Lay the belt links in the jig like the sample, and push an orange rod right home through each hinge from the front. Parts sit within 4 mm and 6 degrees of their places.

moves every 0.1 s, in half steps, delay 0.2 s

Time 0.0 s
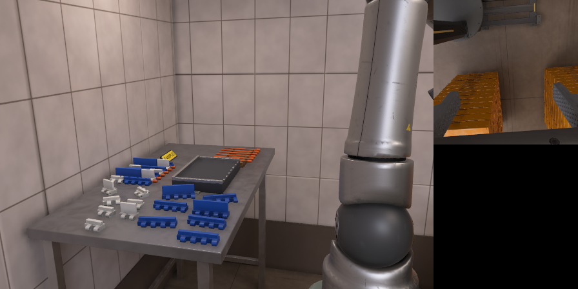C514 R645567452500600500526500597110e573479404

hold
B500497500
B500491500
B500482500
B499473500
B499464501
B500457501
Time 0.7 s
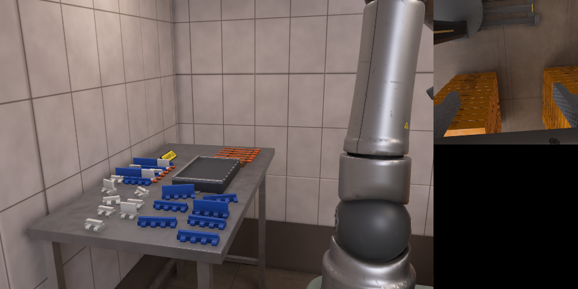C514 R646567457500600500526500597110e574479408

B500450501
B499444501
B498440501
B499436501
B500434501
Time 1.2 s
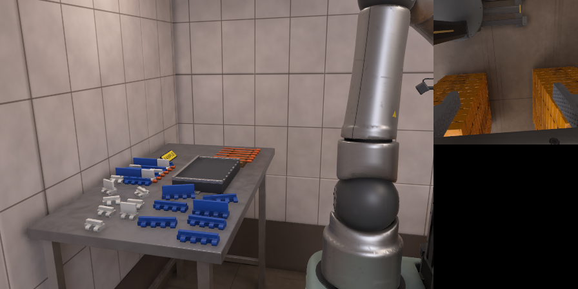C514 R653567483500600500525500597110e581479432

B499433501
B498433501
B498434501
B499437501
B499441500
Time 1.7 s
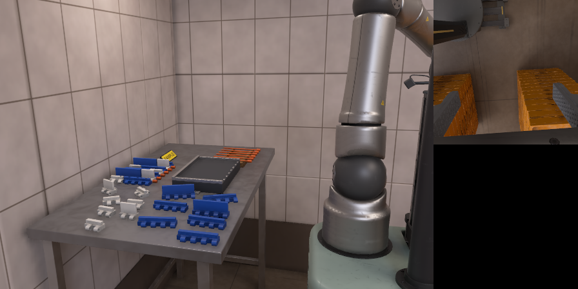C514 R662567516500600500525500597110e591479468

B499446500
B499451501
B499458501
B499465501
B499474500
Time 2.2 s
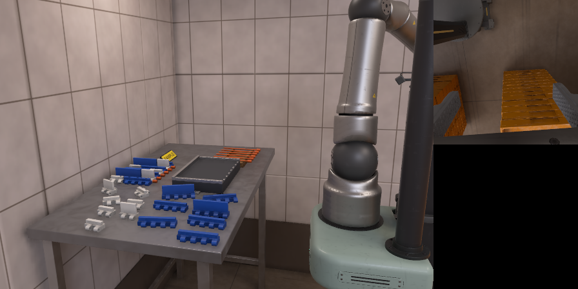C514 R671567550500600500525500597110e600479499

B500483500
hold
hold
hold
hold
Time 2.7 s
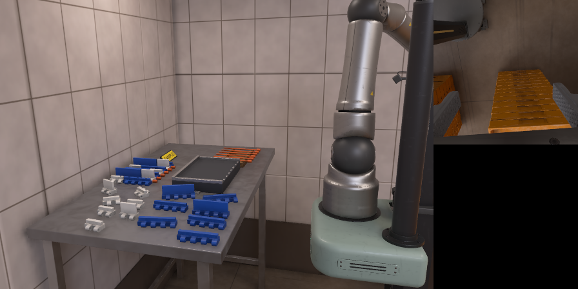C514 R674567560500600500525500597110e603479511

hold
hold
R482504502500502500500
R458508504
R430512506500504502500
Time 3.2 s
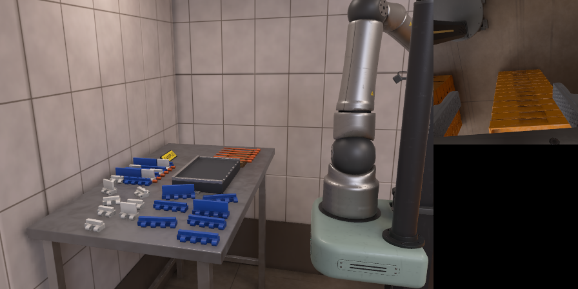C514 R673567559500600500525500597110e603479511

R408516509501508504500
R398518511501508504500
R396518510501508504500
R396520512501508504500
R396520510501506504500
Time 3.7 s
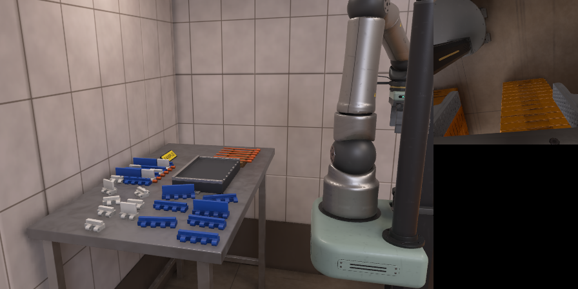C514 R651571562498600501531500595110e599477499

R396518510501506504500
R396518510501508504500
R398518511501508504500
R397520509501508504500
R396520510503508503500
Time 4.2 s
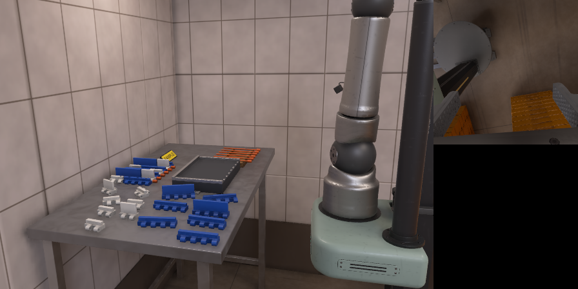C514 R621577564495600502538500593110e597477488

R396518510501508504500
R396518510501508506500
R395520508501508506495
R397520505501506504500
R397520507503506503497
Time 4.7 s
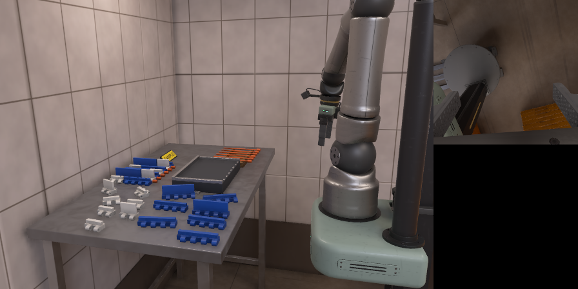C514 R592582567492600504545500589109e596477487

R395518508503508503500
R395518506501508504496
R397520505501508504500
R396520503503508503495
R396518503503508503500
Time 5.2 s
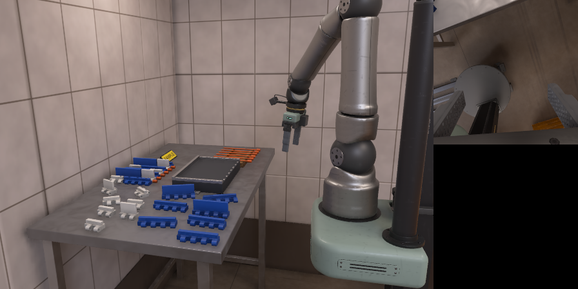C514 R563588569490599506551500586098e592476494

R396520503501508506494
R396520503501508506500
R396520501503508503494
R395518500503508503500e459514544
R395520500503506503493
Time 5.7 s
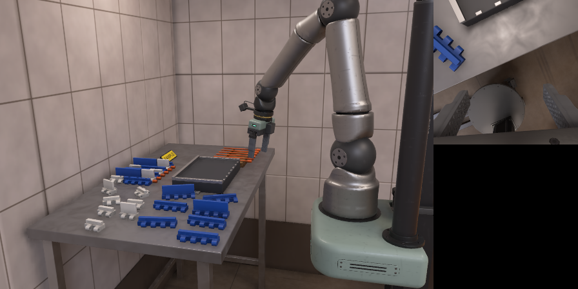C514 R533593569488599508558500582081e583478506

R398520501503508503500
R395520498503508503492
R395520500503508503500
R397520499501508504493
R397520497501508504500
